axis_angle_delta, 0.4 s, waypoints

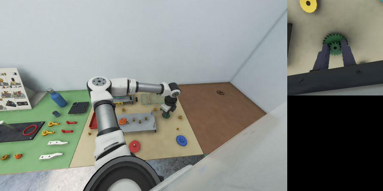R 522 -347 21, 0 1 -100, 30 -95 -1, 25. Base. Camera 243 -35 590, 64 -31 -71, -43 -90 0

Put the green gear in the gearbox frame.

position: 0.2 1.6 7.9; rotation: -0.04 -0.03 1.00 4.6; gripper: 0.0
base: 0.0 0.0 0.0
